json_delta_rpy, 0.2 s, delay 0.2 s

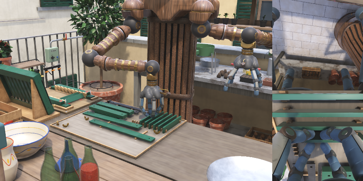R 514 63 48, 0 0 -100, 52 -86 0, 25, tips 0 -22 179, 21 1 178, 0 23 179, -23 0 179. L 395 550 244, 0 0 -100, 63 -77 0, 195, tips 0 110 179, 110 0 179, 0 -110 179, -110 0 179. Base. Camera 2085 582 728, -89 -35 -31, -37 93 1

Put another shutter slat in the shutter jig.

{"right": {"grip": 0.10, "thumb": {"thumb_x": 0.0, "thumb_y": 4.9, "thumb_z": -0.3}, "index": {"index_x": -3.7, "index_y": 0.2, "index_z": 0.8}, "middle": {"middle_x": -0.1, "middle_y": -3.9, "middle_z": 0.0}, "ring": {"ring_x": 4.9, "ring_y": 0.0, "ring_z": 0.0}}}
